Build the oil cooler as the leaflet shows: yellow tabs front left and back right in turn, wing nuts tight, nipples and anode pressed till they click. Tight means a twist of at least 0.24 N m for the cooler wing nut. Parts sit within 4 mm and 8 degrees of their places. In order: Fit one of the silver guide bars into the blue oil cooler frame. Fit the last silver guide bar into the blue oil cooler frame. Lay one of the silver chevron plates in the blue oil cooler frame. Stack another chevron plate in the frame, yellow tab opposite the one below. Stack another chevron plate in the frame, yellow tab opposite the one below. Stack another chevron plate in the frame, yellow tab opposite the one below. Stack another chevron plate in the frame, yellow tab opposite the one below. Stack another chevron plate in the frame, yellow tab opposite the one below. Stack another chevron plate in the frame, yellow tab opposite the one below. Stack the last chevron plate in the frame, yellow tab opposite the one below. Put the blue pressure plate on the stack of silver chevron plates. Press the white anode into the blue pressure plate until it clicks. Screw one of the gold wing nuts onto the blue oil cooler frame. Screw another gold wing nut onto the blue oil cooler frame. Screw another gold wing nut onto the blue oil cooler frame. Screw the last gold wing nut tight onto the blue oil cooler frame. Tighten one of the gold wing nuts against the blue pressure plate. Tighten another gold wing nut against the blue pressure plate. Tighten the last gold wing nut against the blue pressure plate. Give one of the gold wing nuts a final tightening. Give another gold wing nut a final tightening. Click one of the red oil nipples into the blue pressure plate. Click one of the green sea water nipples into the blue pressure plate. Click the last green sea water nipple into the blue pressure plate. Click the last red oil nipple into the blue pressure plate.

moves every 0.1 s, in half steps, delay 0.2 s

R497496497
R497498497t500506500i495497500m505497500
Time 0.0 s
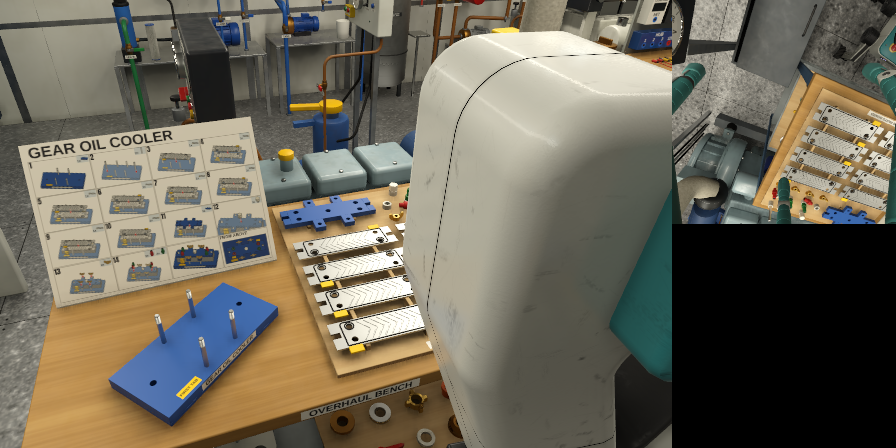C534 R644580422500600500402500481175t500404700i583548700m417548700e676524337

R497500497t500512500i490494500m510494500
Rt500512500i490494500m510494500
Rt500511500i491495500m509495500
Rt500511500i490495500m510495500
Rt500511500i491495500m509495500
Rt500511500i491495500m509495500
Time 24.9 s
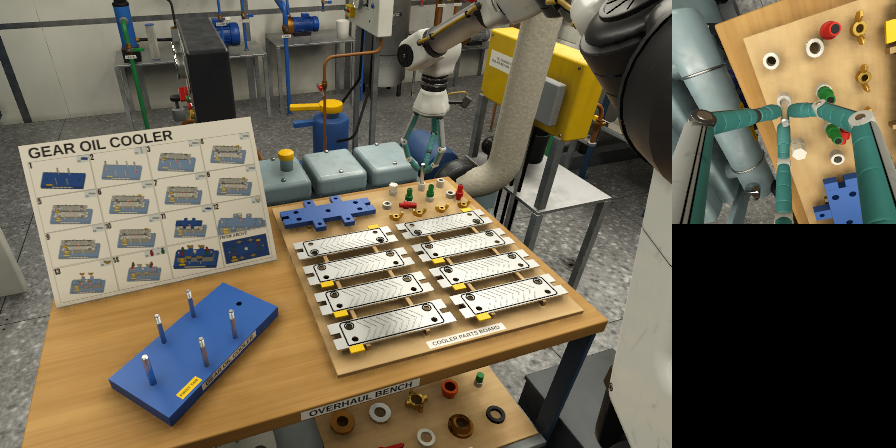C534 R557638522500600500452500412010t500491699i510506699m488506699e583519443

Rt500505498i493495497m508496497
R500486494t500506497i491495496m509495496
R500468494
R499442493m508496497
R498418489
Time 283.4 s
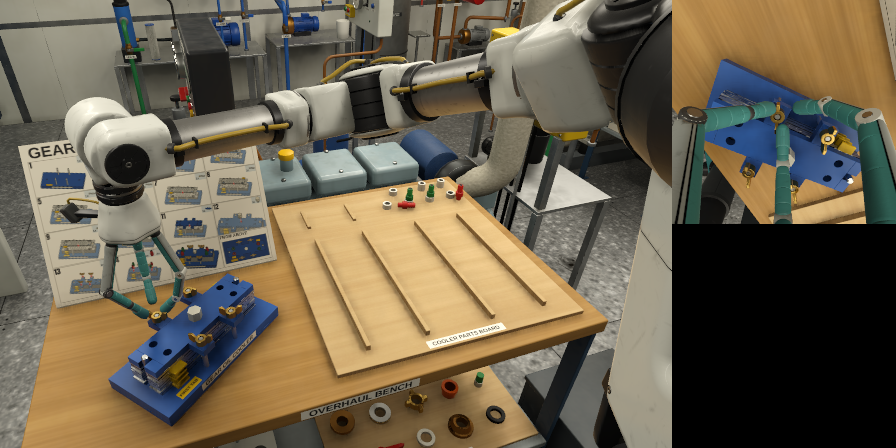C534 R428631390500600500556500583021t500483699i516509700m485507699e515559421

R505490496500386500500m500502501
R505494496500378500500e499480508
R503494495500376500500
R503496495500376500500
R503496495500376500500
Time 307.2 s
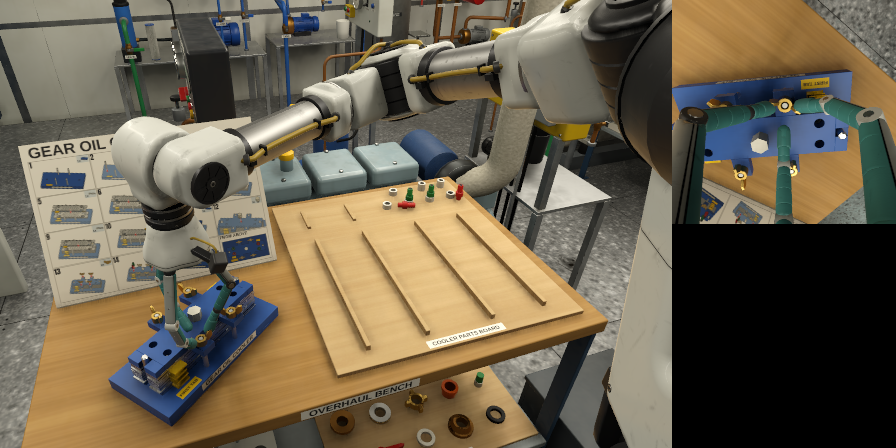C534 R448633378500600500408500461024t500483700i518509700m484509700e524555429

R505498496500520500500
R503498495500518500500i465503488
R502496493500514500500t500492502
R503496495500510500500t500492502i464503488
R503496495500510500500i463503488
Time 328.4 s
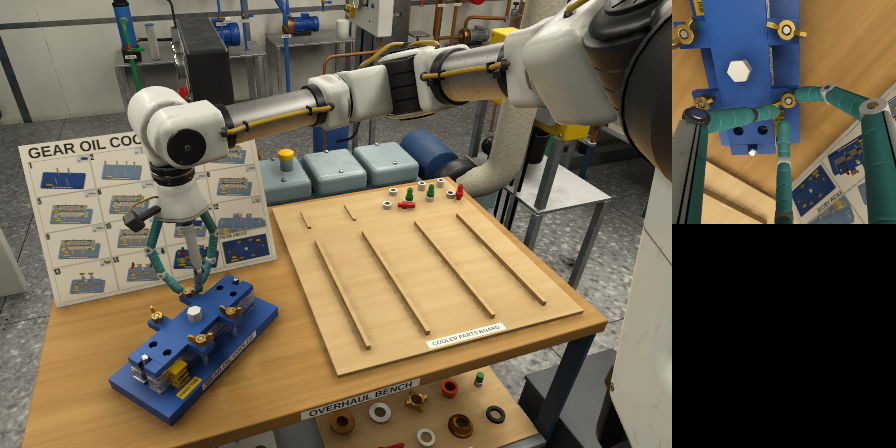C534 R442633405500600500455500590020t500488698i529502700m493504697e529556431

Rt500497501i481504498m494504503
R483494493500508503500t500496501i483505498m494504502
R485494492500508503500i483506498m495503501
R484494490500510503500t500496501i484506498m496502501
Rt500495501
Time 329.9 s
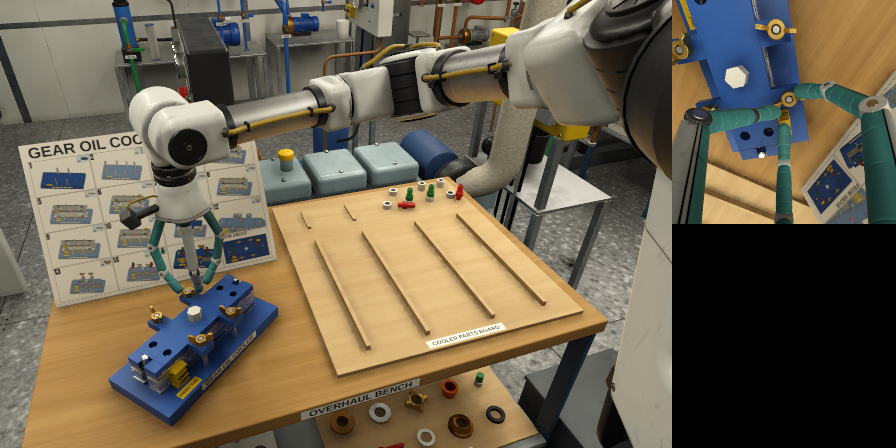C534 R442633405500600500468500595025t500490698i531500700m487508699e530556431

R482494492500512506500
R482494489501516504500
R482494489501520504500
R481494490500522503500
R481494490498522504500
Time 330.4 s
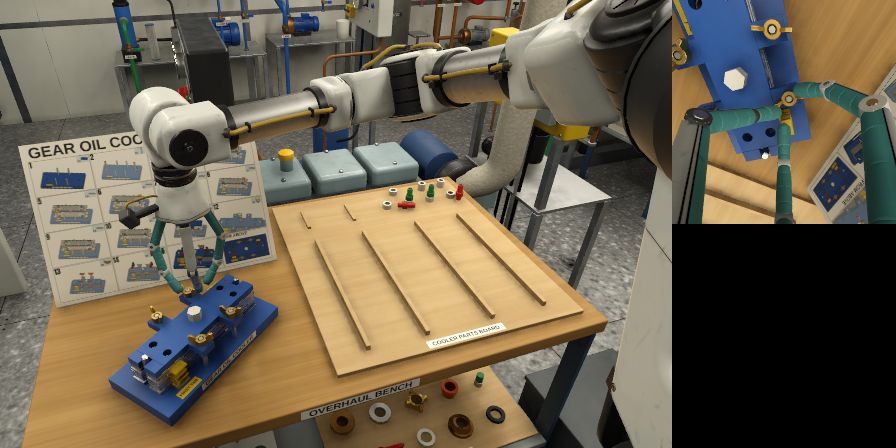C534 R443633405500600500474500597026t500490698i532499700m487508699e530557431

R479494492498522504500
R479494492498520504500
R479494492500520503500
R481494493501520504500
R479494494501520504500
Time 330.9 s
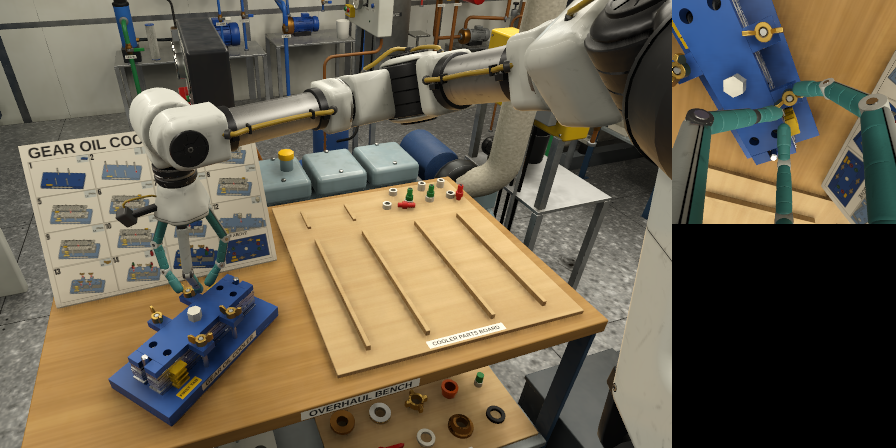C534 R443633404500600500487500599025t500492697i533498700m487508699e530557430

R479494494500516506500
hold
hold
hold
R473492500500458503500
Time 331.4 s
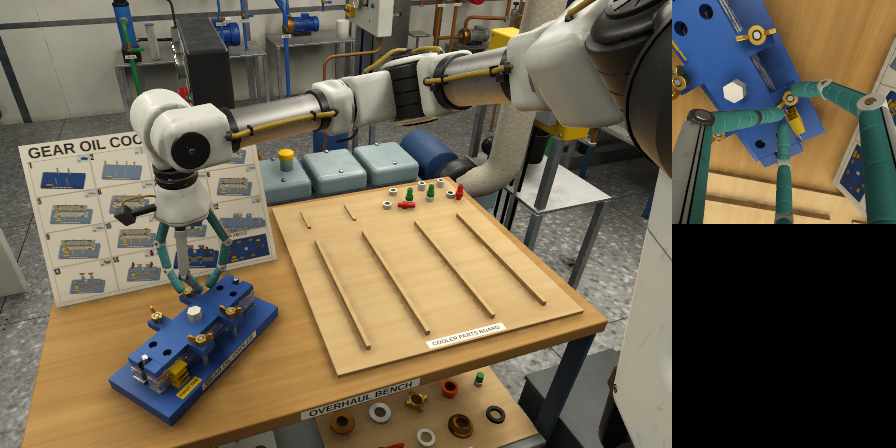C534 R443634404500600501497499600023t500493697i531496699m487508699e530558430

R472492501500412503500t500492503e489482502
R470490502500378503500t500490502
R473484500498376504500t500494502
R483472493498408504500
R500460484500442503500
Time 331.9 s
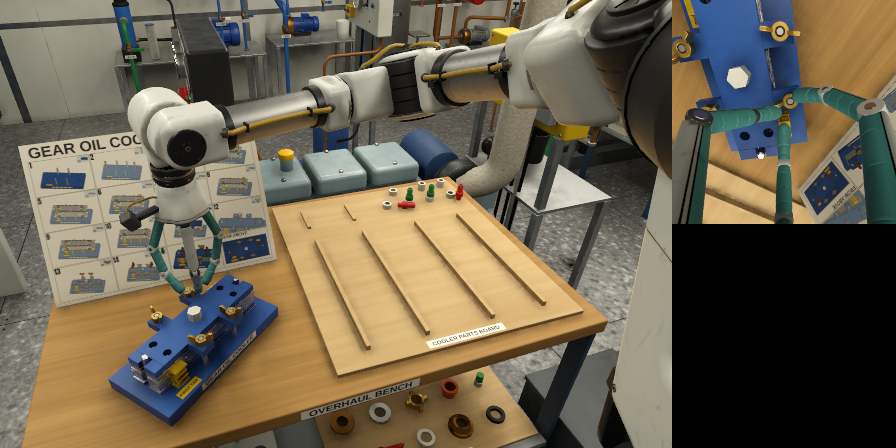C534 R442633405500600500465500594022t500490698i527502700m487508699e529556431

R529462469500442503500
R557474455500422500500t500497500
R575490449500402500500t500497500m498501500
R578496450499398498500
R566498457499414498500
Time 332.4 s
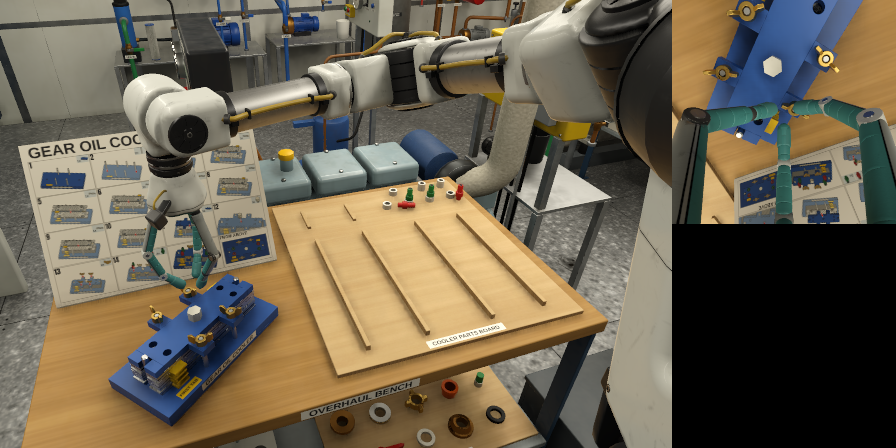C534 R443628401499600499412499547020t500485699i516509699m487508699e531552433

R550498466499438498500
R528498478499466498500
R514498488
hold
hold
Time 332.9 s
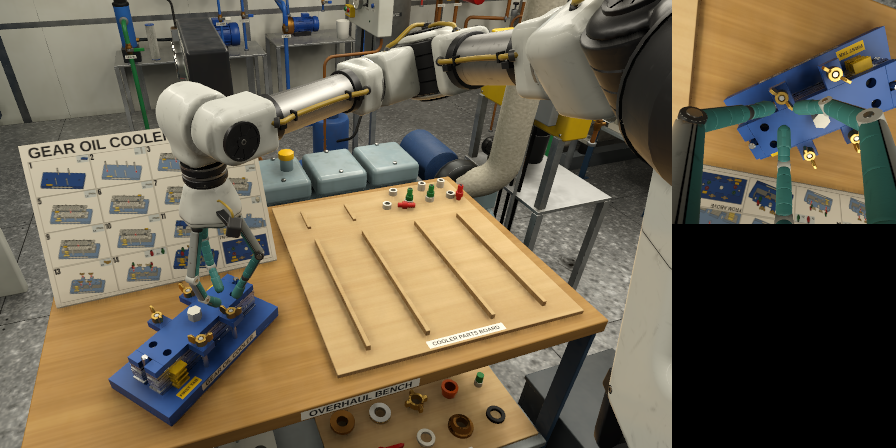C534 R457628393500600499401499490023t500482699i516509699m485509699e538550436

hold
R503504500500506500500
R503512500501510502500
R503522500
R504526499500510500500
R504520499500530500500e503502500
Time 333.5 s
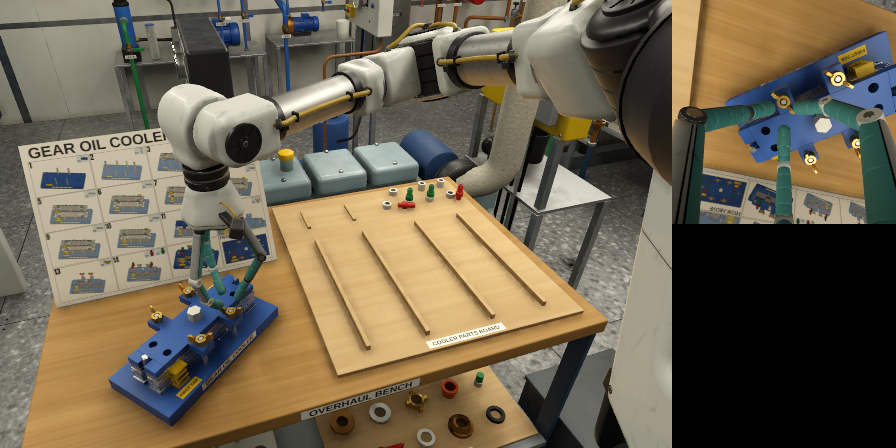C534 R457629393500600498400500491023t500482699i516509699m485509699e538550436

R504510499500554500500e504498502
R504500499500552500500
R504496499500538500500
R504496499500522500500
R503496497500518500500i499500500
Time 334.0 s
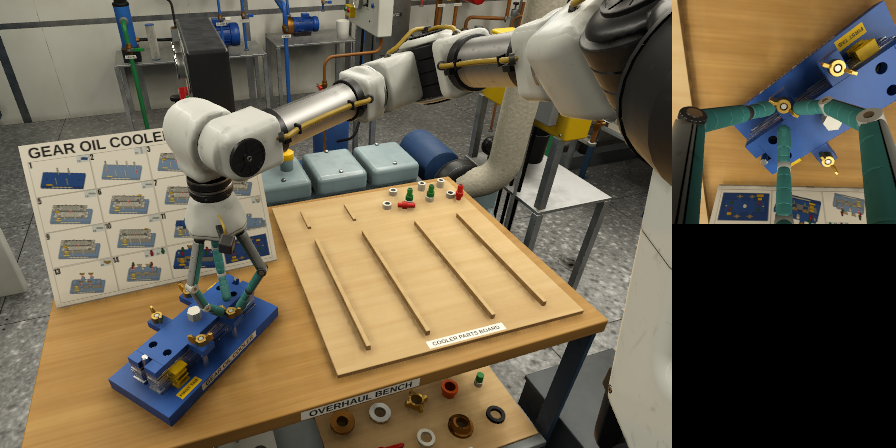C534 R458633393500600499401500513023t500482699i516509699m485509699e539551436

R503498497500516500500i498500500
R505498496500516500500t500499500i497500500
R503498497500516500500
R503498495500518500500t500498501i495500500
R503498495500518500500
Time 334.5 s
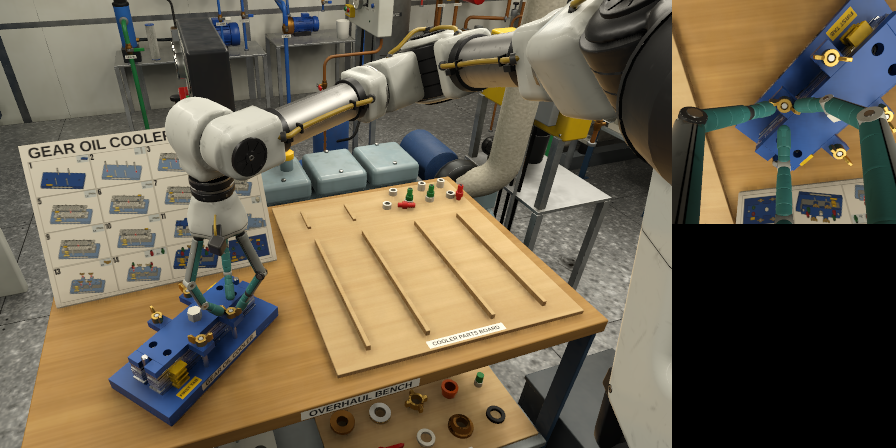C534 R458633393500600498405500532024t500483699i518509700m485509699e539551436

R503498495500518500500i493501499
R502498493500518500500i491501498
R502498493500518500500i489501498
R502498493500518500500t500497501
R501498492500518500500i486502497
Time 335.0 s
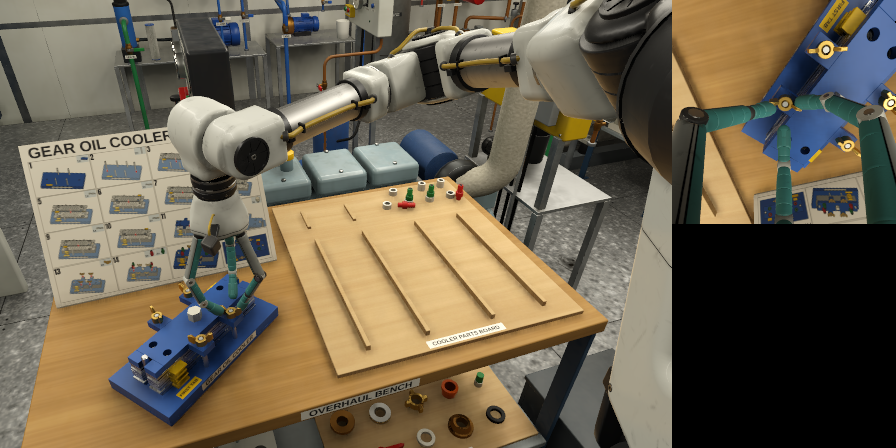C534 R459633394500600499410500544025t500483699i522508701m485509699e540551436

R501498492500518500500t500496501i484503497
R499498490500518500500t500495501i482503496
R499498490498514501500i480503496
R499498490498512501500t500494501i478503495
R498498489498510501500i477503495
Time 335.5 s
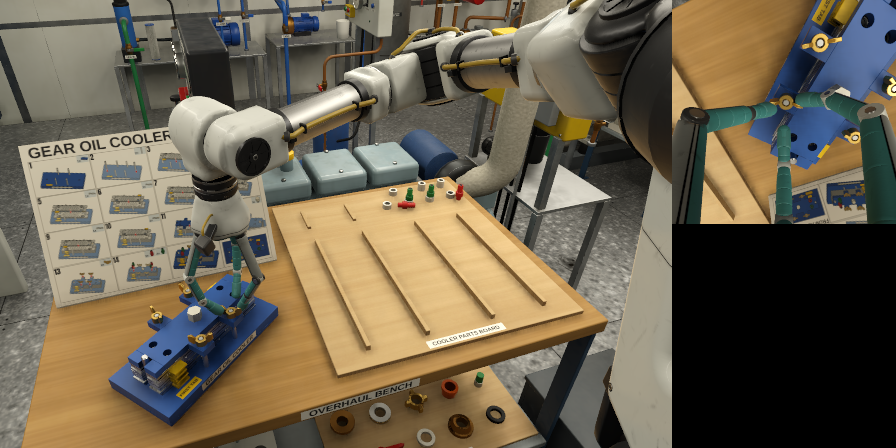C534 R459633394500600499416500554026t500484699i524507701m485509699e540552436

Rt500493501i475504494
R498498489500508500500t500492501i473504493
R498498489500508500500i472504493
R498496489498510501500t500491502i470504493
R498496489498510501500t500495501i479505495m501499500
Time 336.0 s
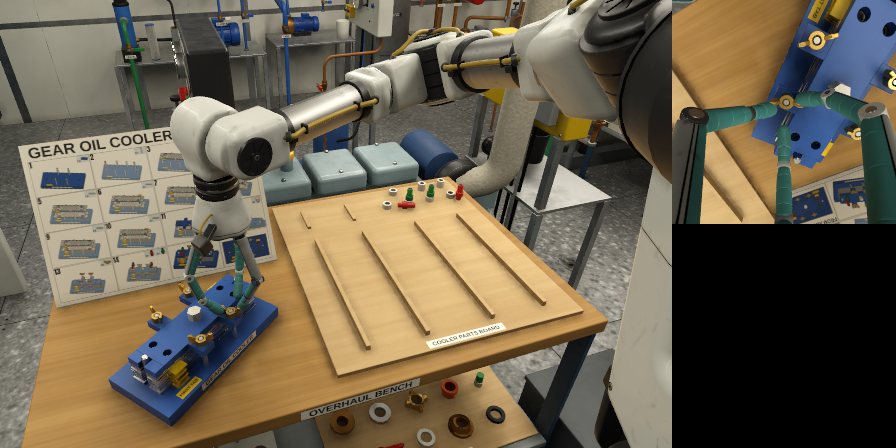C534 R460633394500600499419500559026t500485699i525506701m485509699e540552436

R498496489498510501500t500505499i480499495m509495497
Rt500511496i475494492m517490493
R496496490498510501500t500514495i472492491m518490493
R495496491498510501500t500510497i476494493m507496497
R493494492500514503500t500504499i482498496m496502502
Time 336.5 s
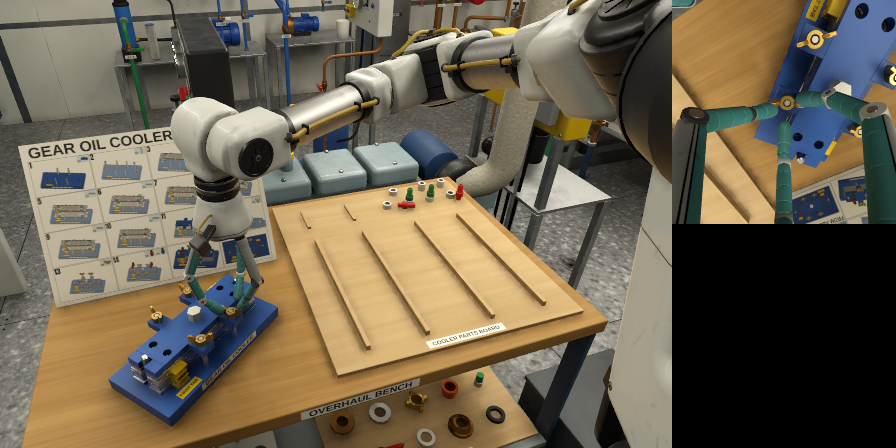C534 R460633394500600499422500562021t500486698i525507700m490506697e540552436

R492494494500516503500t500501500i485500497m491505504
R491494492500514503500t500499500i487502498m490505504
R492496491500512503500t500499501m493504503
Rt500498501i487503498m495503502
Rt500498501i488504499m496502502
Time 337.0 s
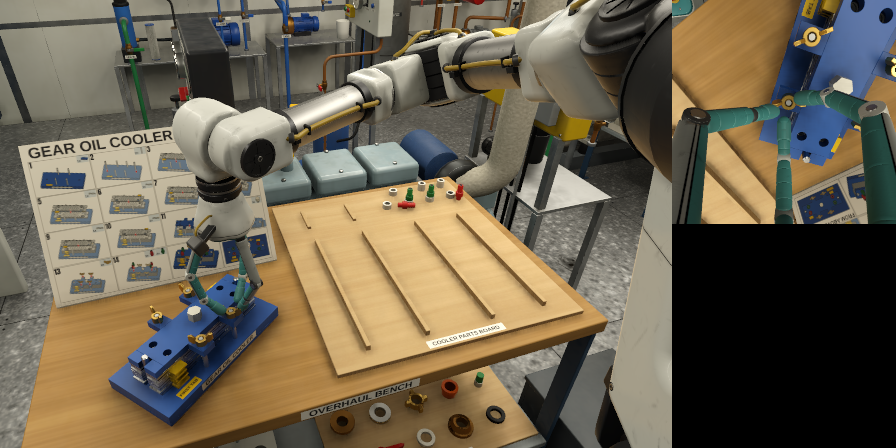C534 R461633394500600499427500568016t500488698i525504700m495503696e541552436

Rt500497501m497502501
R491496489498502501500i488505499
Rt500496501i489505499m498501500
hold
R491496489500504503500
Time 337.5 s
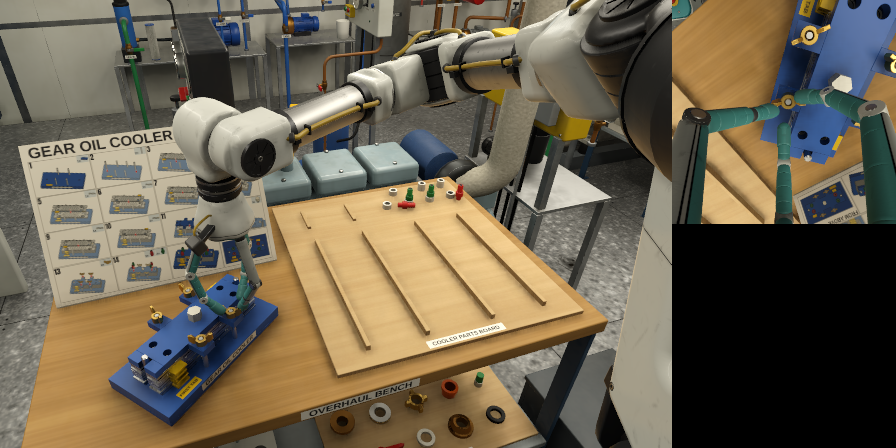C534 R461633394500600500429500570023t500487698i526504700m488507699e541552436

R494496490500508503500
R494496490498514501500
R494496490498518501500
R492496488498520501500i489506499
R492496488500520503500
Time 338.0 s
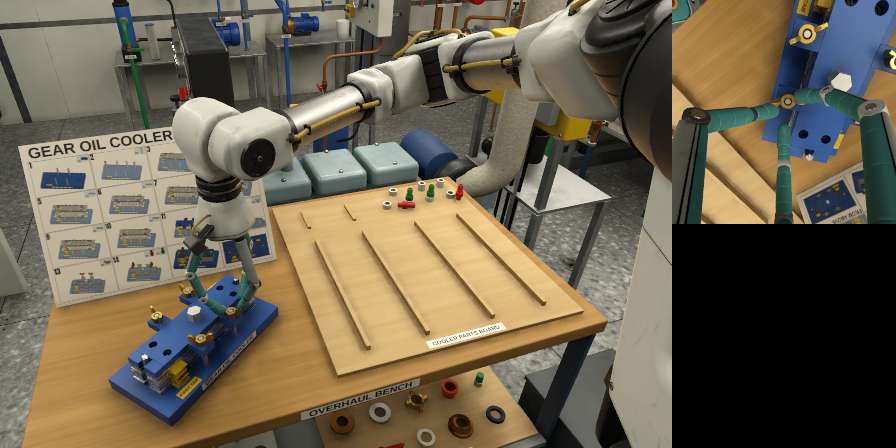C534 R461633394500600500431500573025t500487698i527503700m486508699e541552436

R492496488500520503500
R491496487500520503500m499501500
R489496488500520503500
R489496488498520504500
R489496488498520504500m501500500
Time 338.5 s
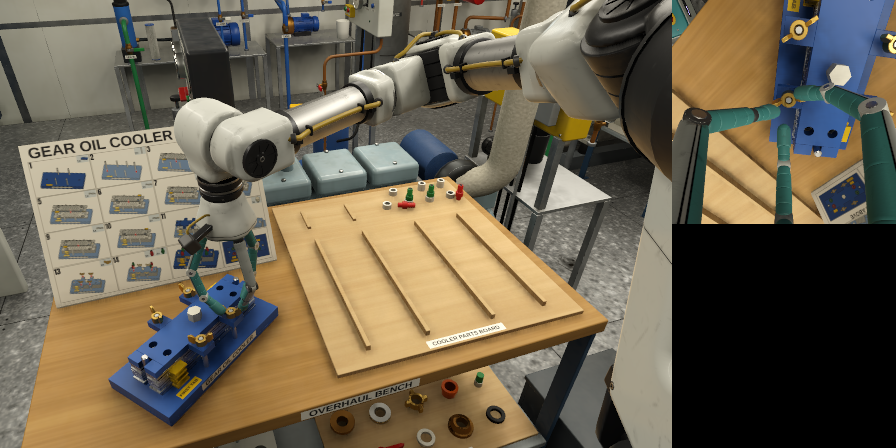C534 R461633394500600500440500580025t500488698i529502700m486508699e541553436

R488496489500520503500t500496501i483507498m502499500
R487496488498520501500
R487494488498522501500i483508499
R487494488498522504500t500494502i483509499
R485494489500520503500i483509499m499500500
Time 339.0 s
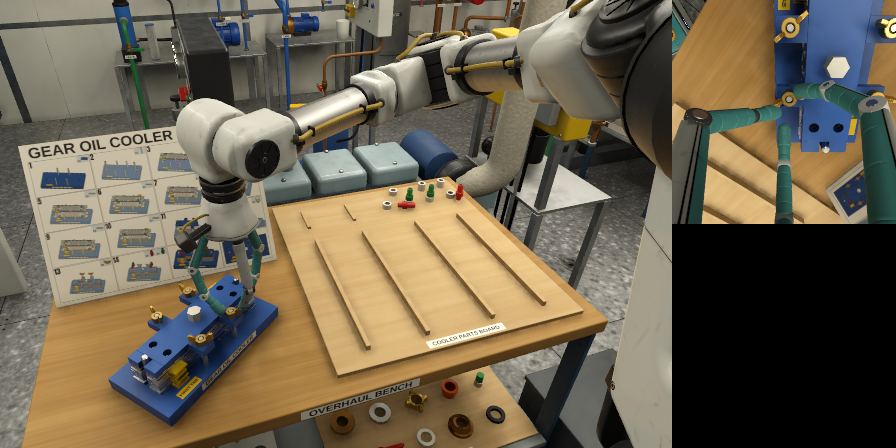C534 R462633394500600500452500588025t500490697i531500700m487508699e541553436

R485494489500518503500i483510499
R482494489500514503500t500492502
hold
Ri483511499
hold
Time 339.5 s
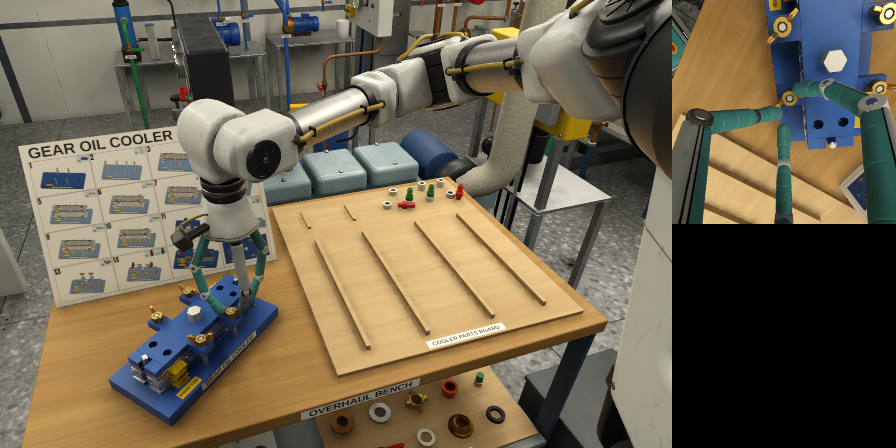C534 R463633394501600500461500592025t500492697i533498700m486508699e542553436

hold
R479494492498458504500m499501500
R475494493498412504500e494486502
R473490494497378503500
R475486493498376501500
R481474493498412501500
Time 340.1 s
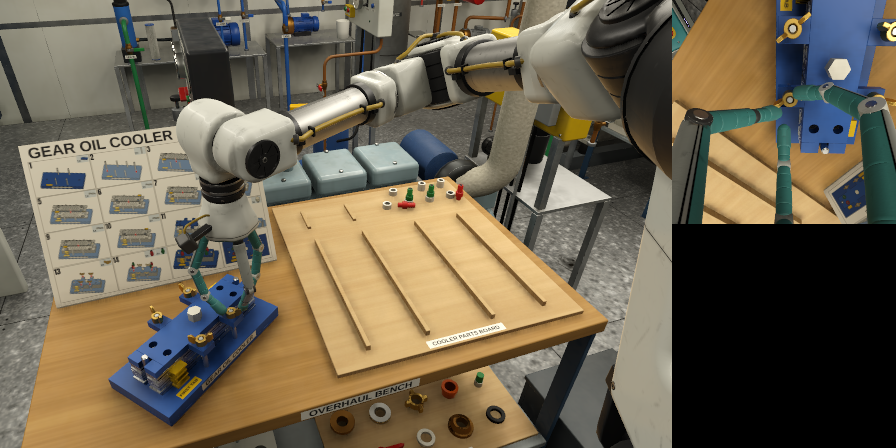C534 R462633394500600500441500581024t500490697i528502700m486508699e541553436

R480462499500454503500t500500501m501499500
R462466517500482503500t500503500i494500499m504498500
R438480536498488501500t500498500i499500500m499501501
R419492547500488500500t500497500
R416496547500488500500
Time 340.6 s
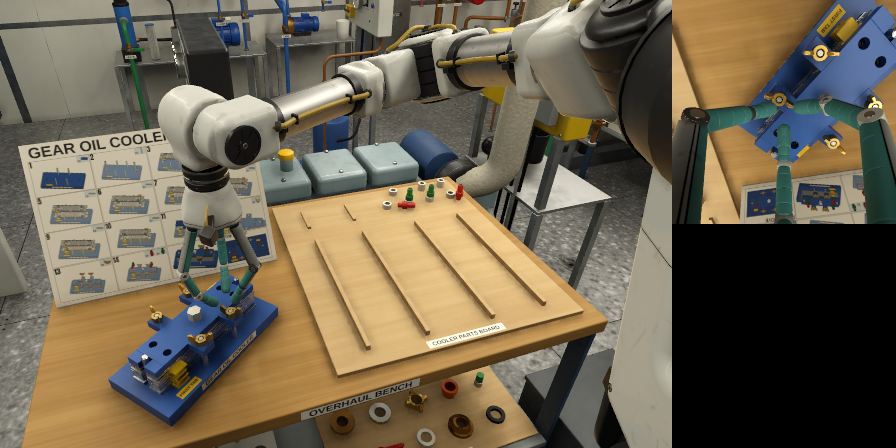C534 R456628394499600499406500534020t500485700i516509699m487508699e538550436

R432498538500490500500
R451496530501492502500
R474496515
R490496506501498502500
hold
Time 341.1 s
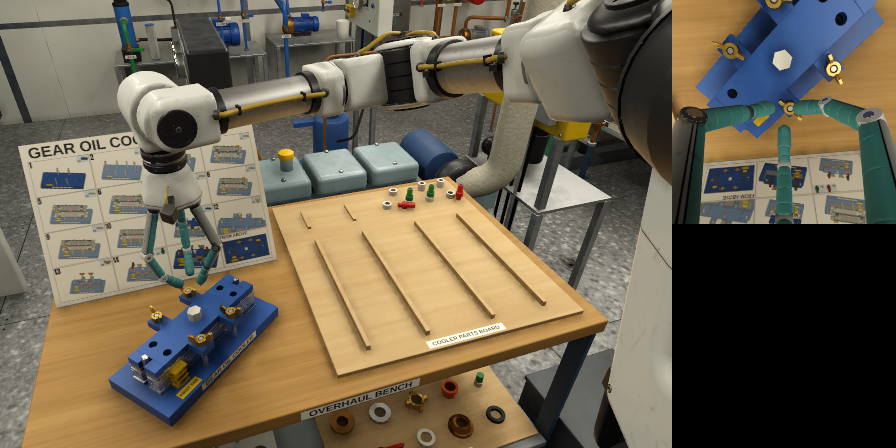C534 R439628404500600498403501526023t500482700i516509699m485509700e528552431

hold
hold
R503504497500506500500
R503514497500510500500
R503524497
R503526497501508502500
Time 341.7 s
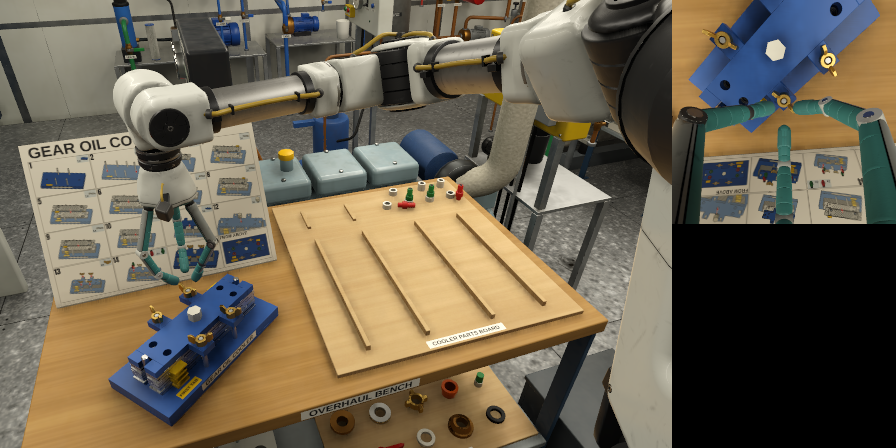C534 R438628405500600498403500526023t500482700i516509699m485509700e527552431

R504518499501530502500e504504502
R507508499500554500500e505502503
R507500499500554500500
R506498498500540500500
R503498497500526500500i499500500
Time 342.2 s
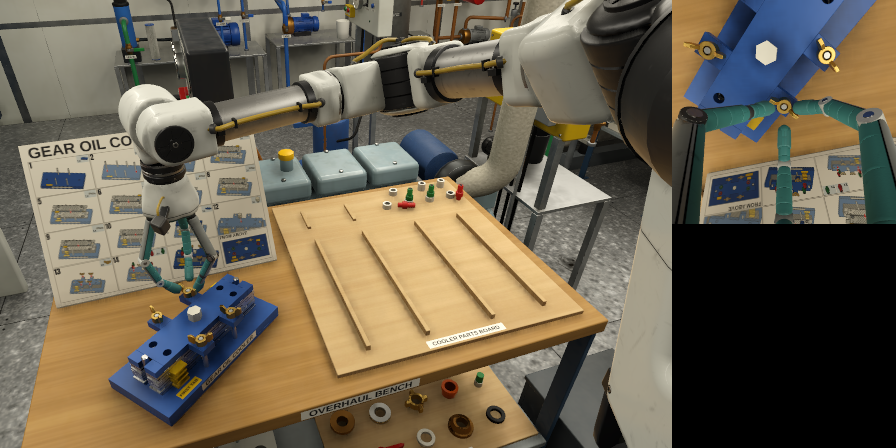C534 R438633405499600499410500543023t500482700i516509699m485509700e527554431

R502498496500520500500i498500500
R502498496500518500500i497500500
R502496496501516502500i496500500
R502496496501516502500i494501500
R500498494500516500500i493501499
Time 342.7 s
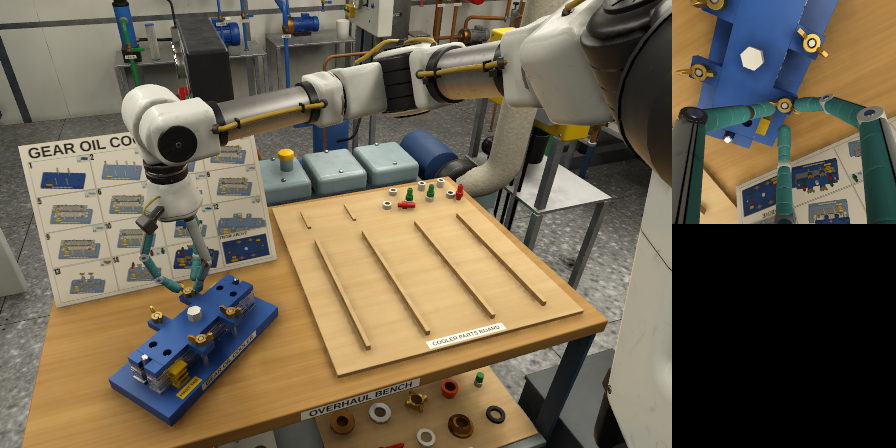C534 R439633405499600499422500563025t500483699i519508700m485509700e528555431

R500498494500518500500i492501499
R500498494500518500500t500499500i490502498
R499498493498518501500i488502498
R499498493498518501500i487503497
R498498491498518501500t500498500i485503497
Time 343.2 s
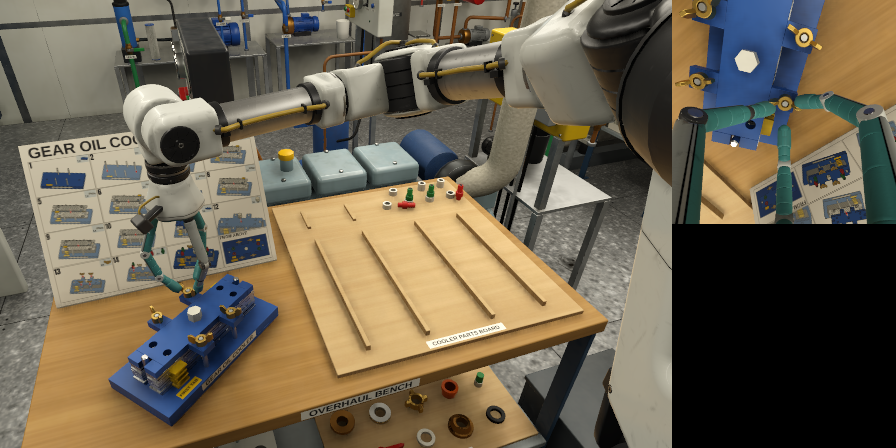C534 R440633406499600499431500572026t500483699i522507701m485509700e529555431

R498496491500518500500i483504497
R498496491500516500500t500497501i481504497
Ri479504496
R495496491498508501500t500496501i477504495
R495496491498508501500t500495501i476504495
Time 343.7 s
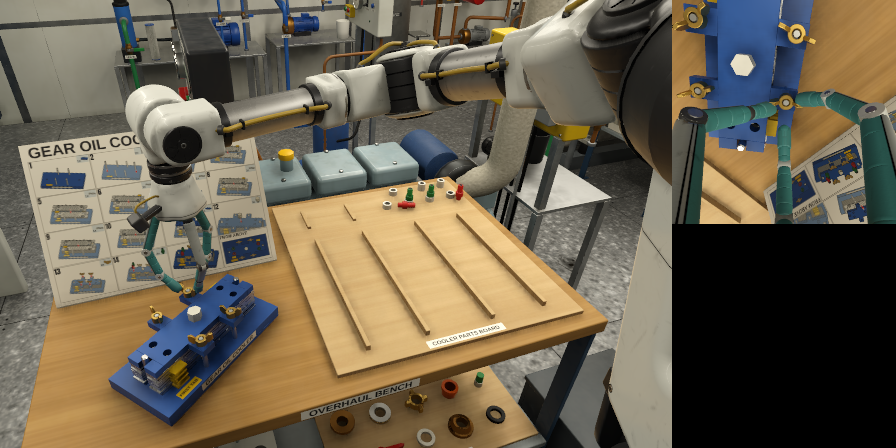C534 R440633406499600499440500580027t500484699i525506701m485509700e529555431

R495496491498510501500i474504494
R495496491501510502500t500494501i472504494
R495496491501510502500i471505493
Ri469505493
R494496490498510501500t500493502i468505492
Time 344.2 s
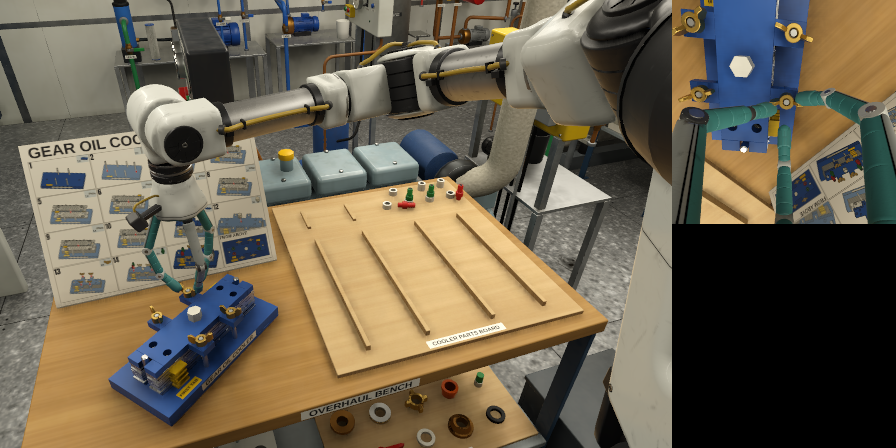C534 R440633406499600499443500582027t500484699i525506701m485509700e529556431

R495496491498510501500t500492502i466505492
R495496491498510501500i465505491
R495496491500510500500t500491502i463506490
R495496491500510500500i462506490
R493496492498510501500t500490502i460506489
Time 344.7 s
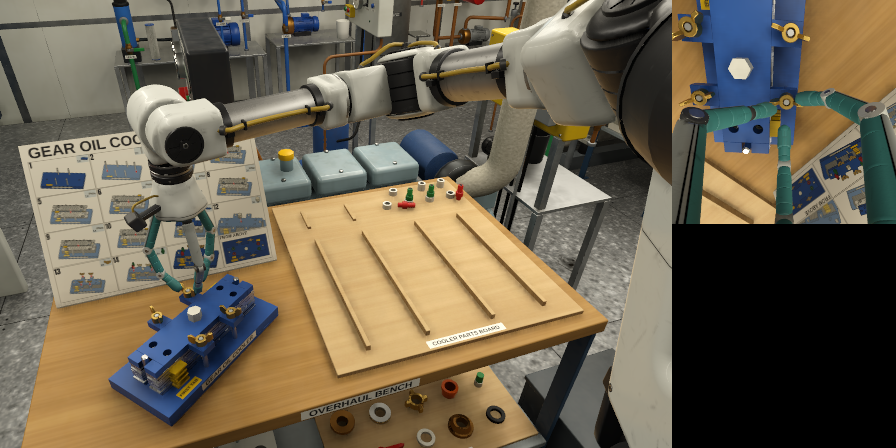C534 R441633406499600499447500585027t500484699i525506701m485509700e529556431

R493496492500510503500i459506488
R495496491500510503500t500490502i458506487
R495496491500510500500t500490502i456507487
R495496491500510500500t500489502i455507486
R495496491498512501500i454507486
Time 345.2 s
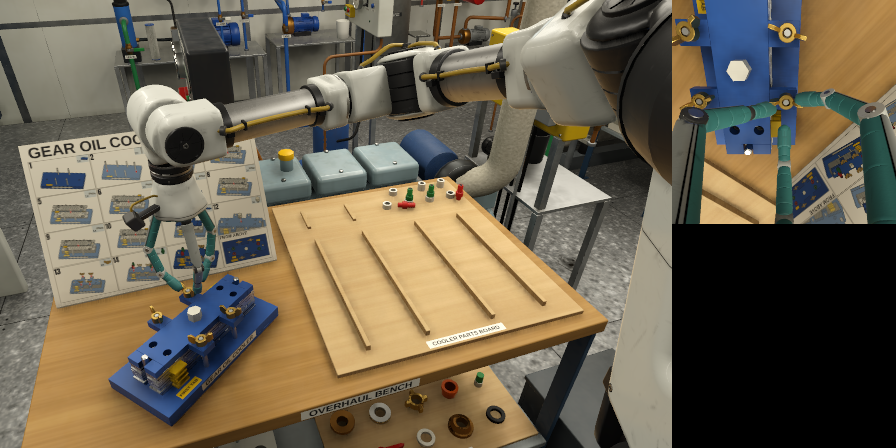C534 R441633406499600499450500587026t500484699i524506701m485509700e529556431

R495496491500512503500t500488502i453508485
Ri452508484
R495496491500510500500i451508484
R495496491498512501500t500488503i450507483
R495496491498512501500i449507483
